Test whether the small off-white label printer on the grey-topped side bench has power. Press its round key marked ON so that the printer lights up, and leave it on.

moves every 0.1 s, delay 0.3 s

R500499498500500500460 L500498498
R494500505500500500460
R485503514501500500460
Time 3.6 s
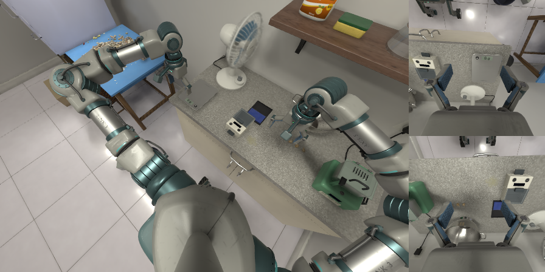C565 R570628309500600499425501566096e609586240 L468626366501600500425500566096e398584328

R476506525502500499460
R469509533502500498460
R465511536502500498460
R464513537503500499466
R466516536503500499500
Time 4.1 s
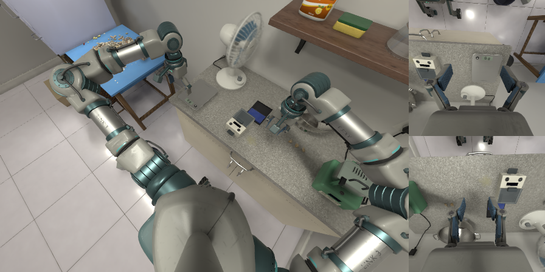C565 R560631320502600500425501566034e600587251 L467626366501600500425500566096e398584328

R467519535503500499500
R469523533503500498500
R471528531503500498500
R476531526503500499500
R482532519503500499500
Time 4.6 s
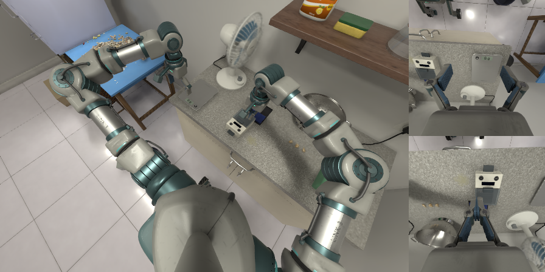C565 R544640338504600503425501566000e585590265 L468626366501600500425500566096e398584328

R489530511503500499500
R495524504
R499515500
hold
hold
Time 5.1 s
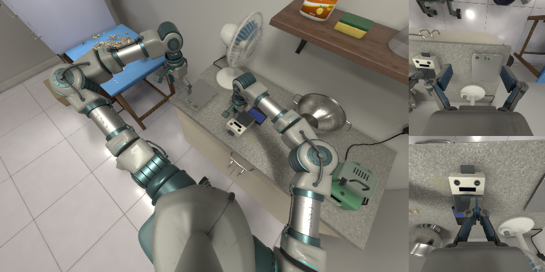C565 R534657349506600506425501566000e570600274 L468626366501600500425500566096e399583327

hold
R500499498
R501499497
R501498496
hold
hold
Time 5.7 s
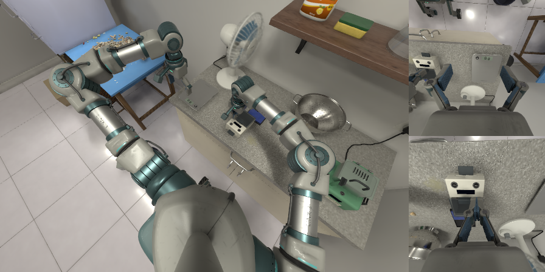C565 R534660349506600507425500566000e570602274 L468626366501600500425500566096e399583327

R500500498
R499508497
R499516496
R500521496
R501521497
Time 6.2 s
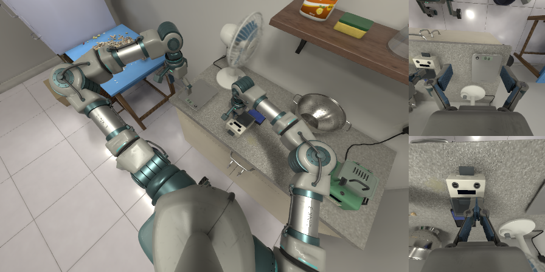C565 R534660349506600507425500566000e571602274 L468626366501600500425500566096e399583327

R500516498
R500510498
R500507498
R500506498
R500505498
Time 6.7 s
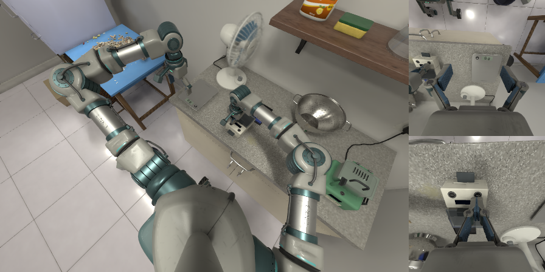C565 R533670348506600507425500566000e572608275 L468626366501600500425500566096e399583327

R500507499
hold
hold
R500494498
R500480498500500499540
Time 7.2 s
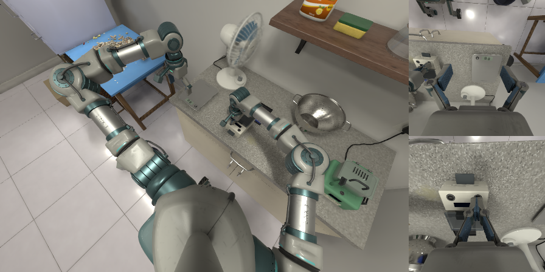C565 R534672349506600507425500566000e572609276 L468626366501600500425500566096e399584328

R499462497501500499540e495477499
R496451493501500500540
R494450490500500500540
R493455489499500500540
R493465490500500500540
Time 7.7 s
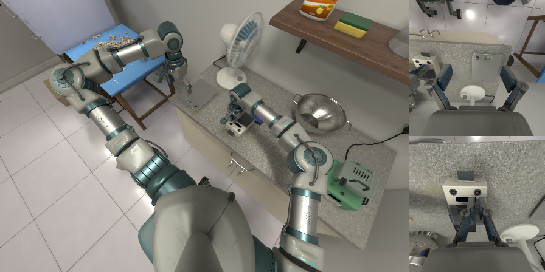C565 R533661347507599508425500566025e571600273 L468626366501600500425500566096e398583327

R494475491500500500530
R496486494
hold
hold
hold
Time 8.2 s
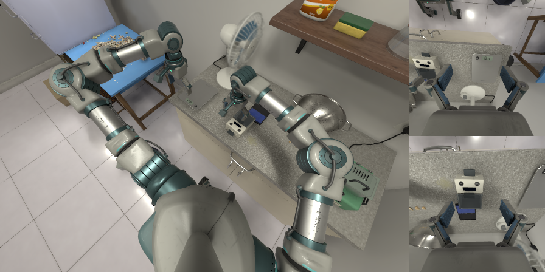C565 R530643344507599508425500566096e571592272 L468626366501600500425500566096e399583327

hold
hold
hold
hold
hold
